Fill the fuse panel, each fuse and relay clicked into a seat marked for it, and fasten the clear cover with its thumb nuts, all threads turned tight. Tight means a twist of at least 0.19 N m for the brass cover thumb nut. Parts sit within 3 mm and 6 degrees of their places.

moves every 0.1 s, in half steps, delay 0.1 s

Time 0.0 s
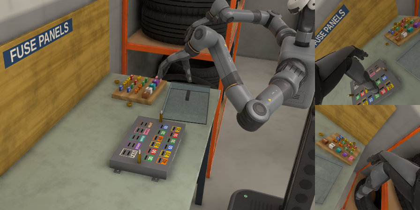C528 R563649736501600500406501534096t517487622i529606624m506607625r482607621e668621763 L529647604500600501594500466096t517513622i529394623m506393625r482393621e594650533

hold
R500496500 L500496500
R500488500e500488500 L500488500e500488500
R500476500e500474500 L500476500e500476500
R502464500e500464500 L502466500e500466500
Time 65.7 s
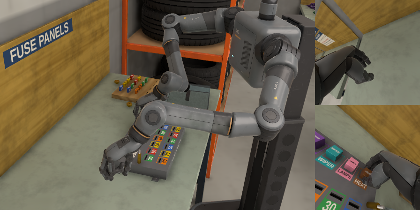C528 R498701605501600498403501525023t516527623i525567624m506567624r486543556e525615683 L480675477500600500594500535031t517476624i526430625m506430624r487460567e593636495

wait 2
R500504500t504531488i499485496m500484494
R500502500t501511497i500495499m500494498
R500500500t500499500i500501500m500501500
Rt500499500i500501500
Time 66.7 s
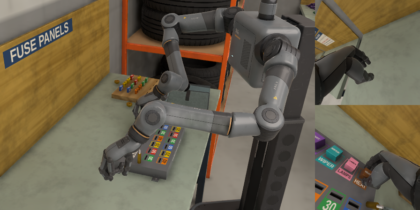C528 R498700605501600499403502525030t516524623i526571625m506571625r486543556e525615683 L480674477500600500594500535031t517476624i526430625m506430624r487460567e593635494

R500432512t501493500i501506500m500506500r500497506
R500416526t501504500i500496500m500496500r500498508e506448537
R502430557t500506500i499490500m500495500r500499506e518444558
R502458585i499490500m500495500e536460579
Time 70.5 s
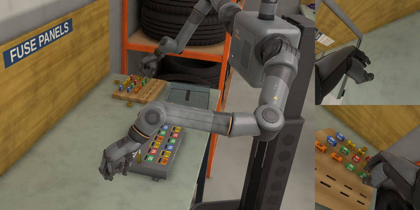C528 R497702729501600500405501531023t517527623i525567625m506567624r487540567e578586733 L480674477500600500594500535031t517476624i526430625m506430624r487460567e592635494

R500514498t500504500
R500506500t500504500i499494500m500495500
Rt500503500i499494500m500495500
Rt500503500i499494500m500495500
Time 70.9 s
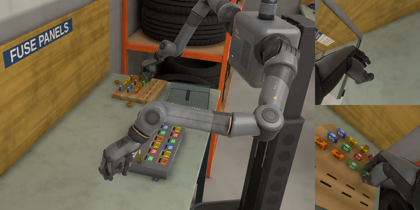C528 R497706729501600501405500531013t517531623i525561625m506562625r487540567e575588733 L480674477500600500594500535031t517476624i526430625m506430624r487460567e592635494

Rt500503500i499494499m500495500
Rt500499500i500498499m500495500
Rt501506498i500495498m500497498
Rt503523491i499488495m500491494r500500498
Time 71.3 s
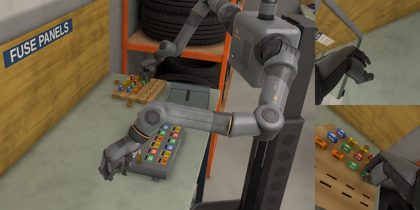C528 R497706729501600501405500531007t517532624i524556625m506556625r487540567e575588733 L480674477500600500594500535031t517476624i526430625m506430624r487460567e593635494

Rt505537482i498481492m500485491r500500497
Rt506540479i498478490m500482490
Rt506538480m500482490r500500497
R502498500t506537480i498477489r500500497
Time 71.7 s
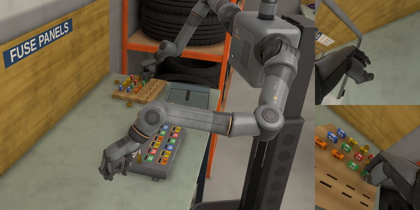C528 R497706729501600501405500531003t517536622i524556625m506556624r487540564e575589733 L480674477500600500594500535031t517476624i526430625m506430624r487460567e593635494

R502486502m500481489
R502468500r500500497
R502440498
R501420492
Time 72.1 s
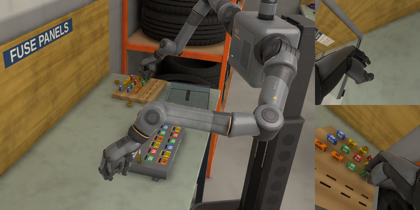C528 R497703729501600501405500531003t517537622i524556625m506556624r487540561e577586733 L480674477501600500594500535031t517476624i526430625m506430624r487460567e593635494

R499420468r500501498
R497430438
R496458416500498498500
R495482401r500501498
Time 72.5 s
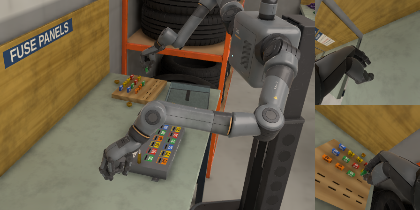C528 R497686722500600501405500531003t517537622i524556625m506556624r487541558e586579732 L480674477500600500594500535031t517476624i526430625m506430624r487460567e592635495

R495494397500500498500
R494496395500500498500
R494496395
R494494395
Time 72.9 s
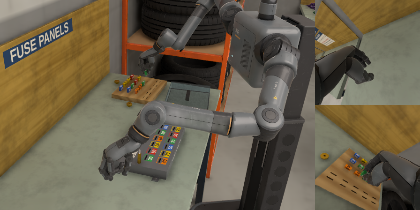C528 R496683700502600500405502530003t517537622i524556625m506556624r487542557e581581732 L480674477500600500594500535031t517476624i526430625m506430624r487460567e592635494

R496496395498498498500e439520486
R498496395
R500492394
R507496395500500498500
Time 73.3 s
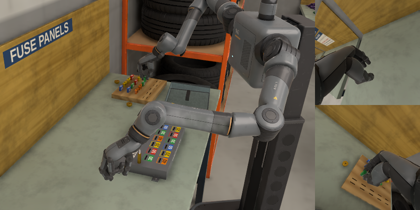C528 R496682676503600500404503529003t517537622i524556625m506556624r487542556e568586730 L480674477500600500594500535031t517476624i526430625m506430624r487460567e593636494

R507496395
R507496395500498498500
R511496397
R513494398e428522445
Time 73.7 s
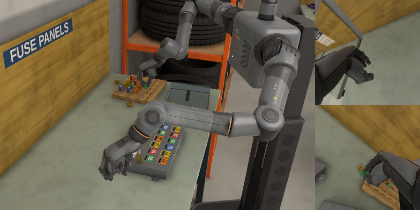C528 R498681653504600500404504529003t517537622i524556625m506556624r487542556e552592722 L480674477500600500594500535031t517476624i526430625m506430624r487460567e593636494

R517494398498500498500e430520435
R521494397498498498500e435520428
R523496399e439520425
R525496398e442524419
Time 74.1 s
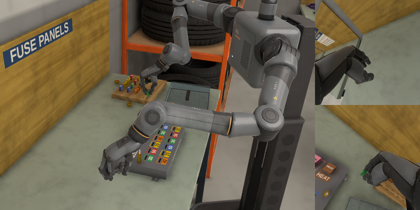C528 R502680631505600499404505528003t517537622i524556625m506556624r487542556e537597708 L480674477500600500594500535031t517476624i526430625m506430624r487460567e592636494

R528494400500500498500e448524411
R530496400e456520408
R530498400498498498500
R528506402
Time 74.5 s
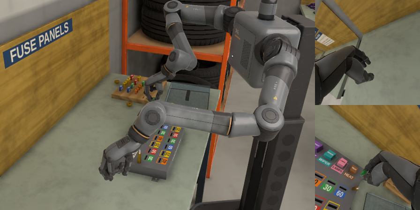C528 R508679608506600499404506528003t517537622i524556625m506556624r487542556e525602689 L480674477500600500594500535031t517476624i526430625m506430624r487460567e593636494

R523532421
R517560444500498498500e493538436
R509570472e500534462
R503564491i498476488r500501500
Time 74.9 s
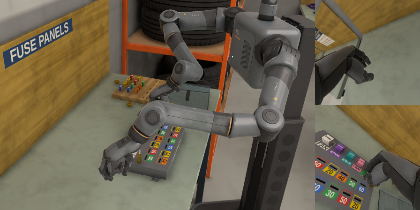C528 R513686591507600499404507527003t517537622i524556625m506556624r487542556e522609671 L480674476500600500594500535031t517476624i526430625m506430624r487460567e593636494

R500548502
R500526502498500500500
R500512502
hold
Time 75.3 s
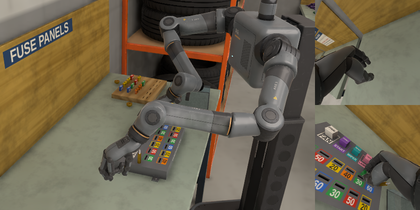C528 R514697589507600498404507527003t517537622i524556625m506556624r486543556e522615668 L480674477500600500594500535031t517476624i526430625m506430624r487460567e593636494

hold
R502502500501500508500
R504506501503500516500
R506510501503500516500
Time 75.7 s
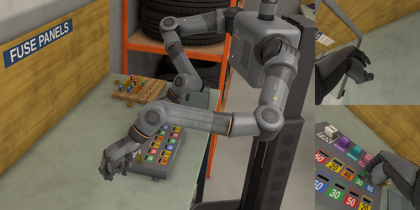C528 R514697589505600499404505527003t517537622i524556625m506556624r486543556e523615667 L480674477500600500594500535031t517476624i526430625m506430624r487460567e592636494

R504514499502500512500
R502518500501500508500
R502522502
R500524502e502508489
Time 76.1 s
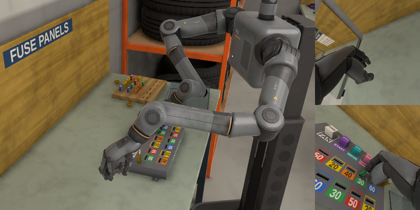C528 R514700589496600500404496527003t517537622i524556625m506556624r486543556e523618664 L480674477500600500594500535031t517476624i526430625m506430624r487460567e592636494

R500526502
R500530502
R500528502
R500528502i498477489
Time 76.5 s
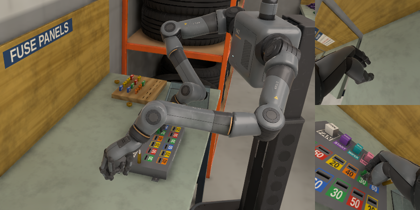C528 R515702589494600500404494527003t516537622i524556625m506556624r486543556e523619663 L481674477500600500594500535031t517476624i526430625m506430624r487460567e592635494

R498526502
R498516502
R498506502
R498506502
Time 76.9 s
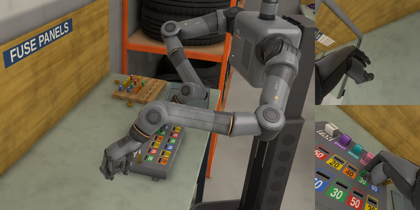C528 R515702589494600500404494527003t516537622i524556625m506556624r486543556e523619664 L481674477500600500594500535031t517476624i526430625m506430624r487460567e593636495

hold
R500506502
hold
Rt504528487i499483492m500486492
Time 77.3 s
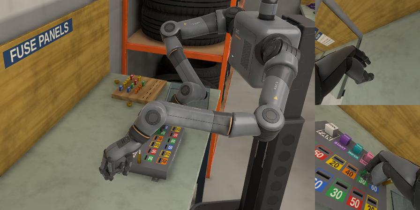C528 R515702589494600500404495527003t516537622i524556625m506556624r486543556e523619664 L480674477500600500594500535031t517476624i526430625m506430624r487460567e593636494

R500504502t501510497i500494498m500495498
Rt500499500i500501500m500501500
R500502500t500499500i500501500m500501500
Rt500499500i500502500m500502500
R500500502t500499500i500502500m500502500
R500494502t500495500i501507500m500505500r500499502
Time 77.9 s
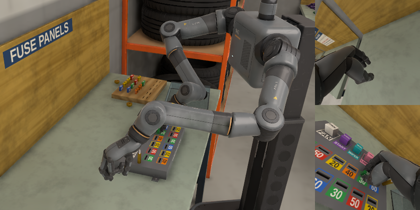C528 R515702589495600500404495527008t516534623i524558625m506558624r486543556e523619664 L480674477500600500594500535031t517476624i526430625m506430624r487460567e593636494

R500480500t500491500i501509499m500508500r500499505
R498462500r500497507e495476505
R497436509t501497501i500504500m500504500r500498507e491458520
R493416521i500501500r500499505e492448536
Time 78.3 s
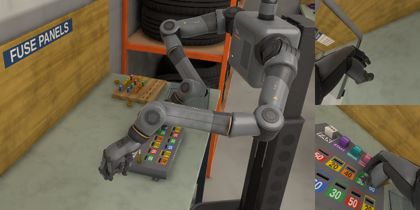C528 R514698590495600500404495527022t516527623i525566624m506566624r487541561e523617665 L480674477500600500594500535031t517476624i526430625m506430624r487460567e592635494

R486428549r500500503
R479452577
R473480594502502498500r500500501
R472498600e526470591
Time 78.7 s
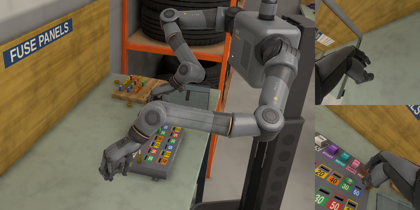C528 R511683599495600500404495527023t517527624i525567624m506567624r487540566e523606678 L480674476500600500594500535031t517476624i526430625m506430624r487460567e593636494

R472506600e534468592 Le500500500
R470506598e541472588
R474506598500502498500e549476585
R477506601e557476584
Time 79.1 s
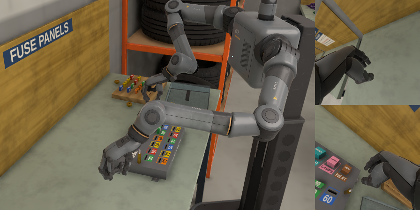C528 R504683621496600501404496527023t517527624i525567624m506567624r487540566e530600698 L480674477500600500594500535031t517476624i526430625m506430624r487460567e592636494

R477504601e561474575
R479506601e564474566
R481506601500502498500
R485506600
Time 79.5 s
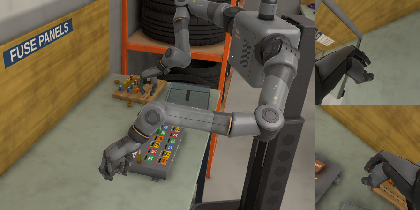C528 R499685644497600500404497528023t517527624i525567624m506567624r487540566e543594715 L480674477501600500594500535031t517476624i526430625m506430624r487460567e592635494

R487506602
R489504603
R489504603500502500500
R491506603
